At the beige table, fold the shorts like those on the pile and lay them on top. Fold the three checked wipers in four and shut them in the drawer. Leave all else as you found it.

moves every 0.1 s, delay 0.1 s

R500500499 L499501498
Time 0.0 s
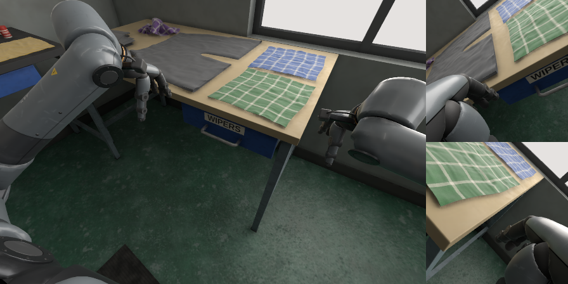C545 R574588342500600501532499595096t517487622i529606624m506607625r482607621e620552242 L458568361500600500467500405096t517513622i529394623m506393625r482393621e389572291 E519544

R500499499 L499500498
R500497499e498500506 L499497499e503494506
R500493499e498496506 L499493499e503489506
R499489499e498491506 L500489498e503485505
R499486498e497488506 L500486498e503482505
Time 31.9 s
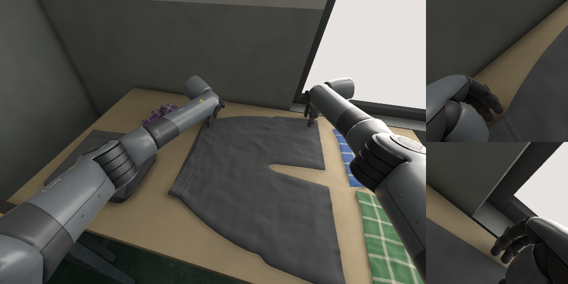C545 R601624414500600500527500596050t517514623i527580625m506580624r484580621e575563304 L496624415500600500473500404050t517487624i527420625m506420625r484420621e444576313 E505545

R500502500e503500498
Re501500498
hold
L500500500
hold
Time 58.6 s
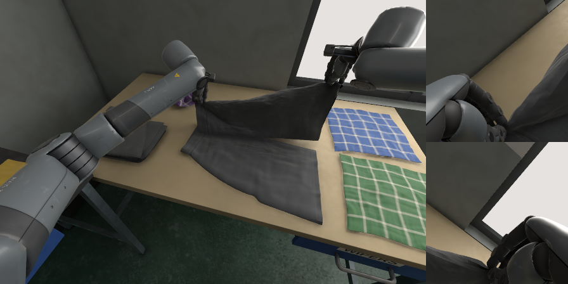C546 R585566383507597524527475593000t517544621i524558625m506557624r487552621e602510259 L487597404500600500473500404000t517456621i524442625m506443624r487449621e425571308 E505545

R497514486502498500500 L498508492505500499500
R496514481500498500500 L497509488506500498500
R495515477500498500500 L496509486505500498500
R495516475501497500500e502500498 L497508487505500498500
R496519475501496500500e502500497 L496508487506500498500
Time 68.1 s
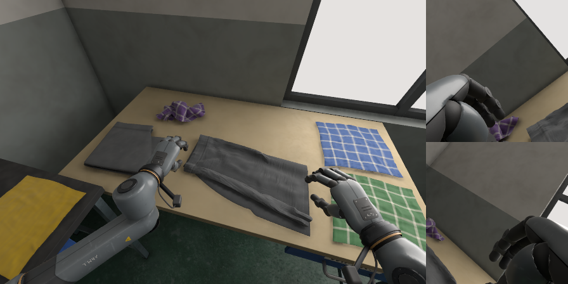C546 R562603317482570569488428569029t517524624i526570625m506570624r485570621e619521227 L472614353518576562479564426029t517476623i526430624m506430624r485430621e393604241 E505545

R512474524511519506500
R517477521509522507500
R521483518505524507500
R523491514501525507500
R523499510495525507500e501571500
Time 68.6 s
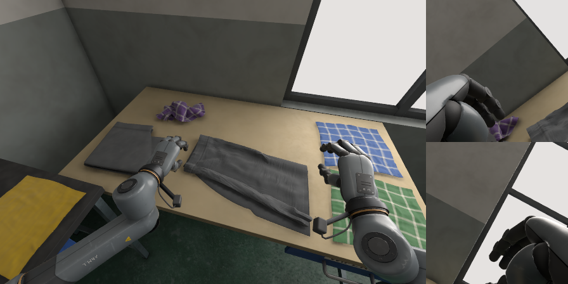C546 R570590330504558582521420556029t517524624i526570625m506570624r485570621e625541224 L472614353518577562479564426029t517476623i526430624m506430624r485430621e393604241 E505545

R521509505489524507500e495572504
R516520500483522508500e490570510
R508529498477518509500e485566517
R502537500472512509500e485552524
R499538504471505508500
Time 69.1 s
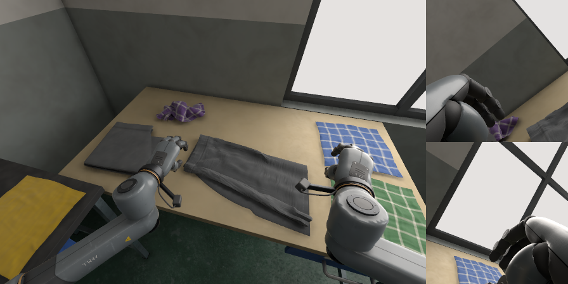C546 R579603332521584550556448564029t517524624i526570625m506570624r485570621e621576227 L472614353518576562479564426029t517476623i526430624m506430624r485430621e393604241 E505545

R497535506472500508500
R494530506474498508500e492512534
R490525504475496508500e493506535
R487520502476494508500e493504534
R484516499478493509500e492503532
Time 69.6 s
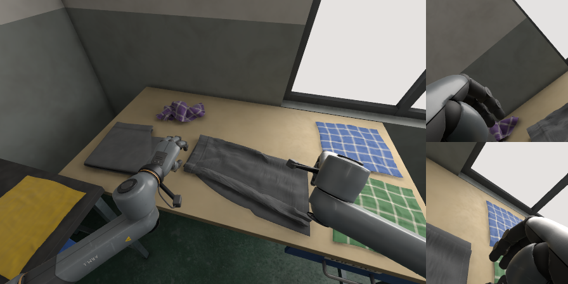C546 R575617334508599509558488581029t517524624i526570625m506570624r485570621e619581238 L472615353518576562479564426029t517476623i526430624m506430624r485430621e393604241 E505545

R481512497479492510500e492502531
R480508496481491509500e492500530
R479504495483491509500e491499529
R479501493484491509500e491499526
R481499493486491508500e492499524
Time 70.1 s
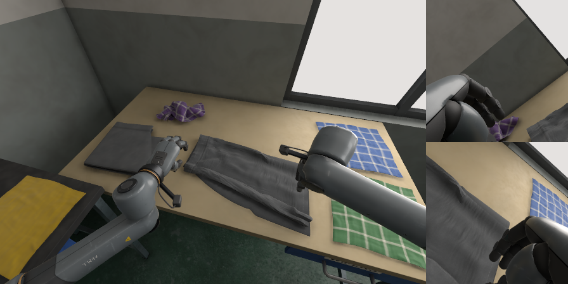C546 R563622331493596474543527586029t517524624i526570625m506570624r485570621e616580250 L472614353518576562479564426029t517476623i526430624m506430624r485430621e393604241 E505545

R483497493488492508500e492499522
R485496493490493507500e492499520
R488496494493494506500e493499516
R491497495495495504500e493500515
R494498497496497503500e494500513
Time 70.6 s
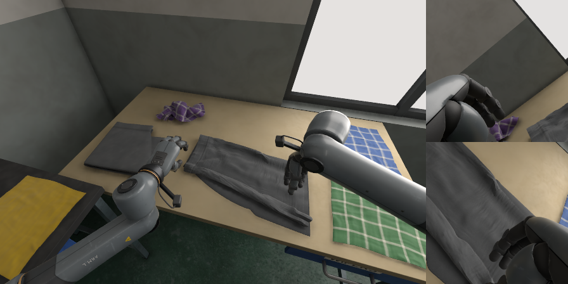C546 R555620328487588455527547584029t517524624i526570625m506570624r485570621e615578256 L472615353518576562479564426029t517476623i526430624m506430624r485430621e393604241 E505545

R497499498e494501511
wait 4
R501501498
hold
R501501498
hold
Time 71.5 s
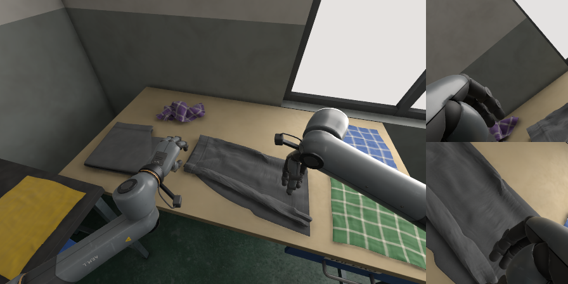C546 R553619327486587452524550583029t517524624i526570625m506570624r485570621e614578258 L472615353518576562479564426029t517476623i526430624m506430624r485430621e393604241 E505545

R501501498500499500500
hold
Rt500496500i500503500m500503500r500504500 L502500498499500501500t500503500i500497500m500497500r500497500
L507501499494500502500
R500500499m500503500 L512501499490500503500t500504500i500496500m500496500r500496500
Rt500496500i500504500m500504500r500503500 L514501499488500503500t500504500i500496500m500496500r500496500
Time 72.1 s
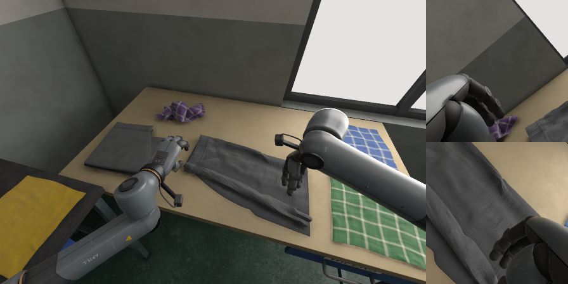C546 R554619327487587452524550583034t517521624i526572625m506572624r485573621e614578258 L473615353517579559478562424034t516478623i526428624m506428624r485428621e392603244 E505545

Rm500503500 L514501499488500504500
Rt500495500i500505500m500505500r500505500 L514502498488500504500t500505500i500496500m500496500r500496500
Rt500497500i500502500m500502500r500503500 L514501498488500504500t500503500
Rt500494500i500505500m500505500r500505500 L514501499488500503500t500505500i500495500m500495500r500495500
Rt500497500i500503500m500502500r500502500 L514501499488500503500t500503500i500497500m500497500r500497500
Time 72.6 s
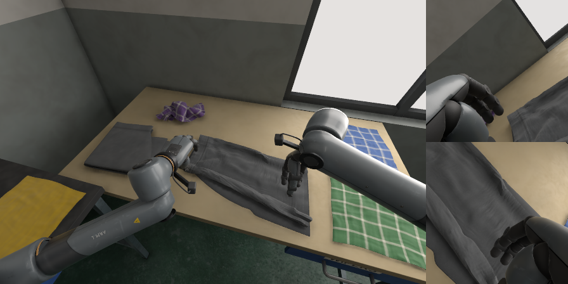C546 R553619327487587452524550583045t516516624i526577625m506578625r485578621e614578258 L480616352511591540475542413045t516484623i526423624m506422625r485422621e394601259 E505545

Rt500494500i501506500m500506500r499506500 L514502499488500504500t500506500i501495500m500495500r499494500
Rt500498500i500502500m500503500r500503500 L515501499488500504500t500503500i500498500m500498500r500497500
Rt500494500i501506500m500506500r499506500 L515502499488500503500t500506500i501494500m500494500r499494500e519495533
Rt500497500i500503500m500503500r500502500 L514502499488500503500t501503500i500497500m500497500r500498500
Rt500493500i501506500m500506500r499506500 L514501500488500504500t501506500i501494500m500493500r499494500
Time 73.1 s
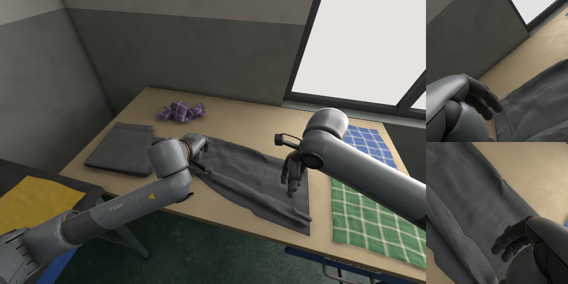C546 R553619327487587452524550583057t516510624i527583625m506584625r484584621e614578258 L488617352505598518473519406057t516490623i527417625m506416625r484416621e402599274 E505545

Rt501497500i500503500m500503500r500503500 L514501499488500504500t500503500i500498500m500498500r500498500
Rt501494500i501506500m500506500r499507500 L515502499488500503500t500507500i501494500m500494500r499494500
Rt500496500i500504500m500504500r500504500 L514502499488500503500t500503500i500497500m500498500r500498500
Rt500494500i501506500m500506500r499506500 L514502500488500503500t500506500i501493500m500493500r499494500
Ri500503500r500503500 L514502500488500504500t500503500i500497500m500497500r500497500
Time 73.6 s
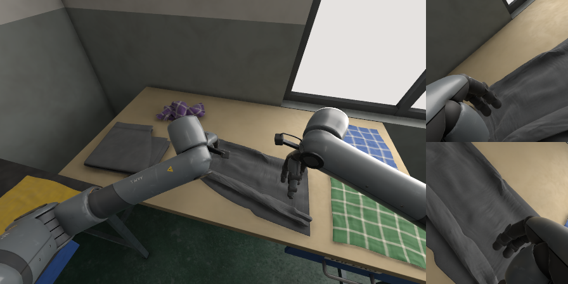C546 R553619327487587452524550583073t517502624i528591625m506591625r483592621e614578258 L495617351499600496472495404072t517498624i528409625m506409625r483409621e412598285 E505545

Rt500494500i501505500m500506500r499505500 L514503499488500504500t500507500i501494500m500493500r499493500
L514503499489500503500t500503500i500497500m500497500r500497500
Rt500495500i501506500m500505500r499506500 L514502499489500503500t500506500i500495500m500494500r499494500
Rt500497499m500504500 L514502499488500503500t500503500
Rt500495499i500505500m500505500r500505500 L514502499488500504500t500505499i500495500m500494500r499494500
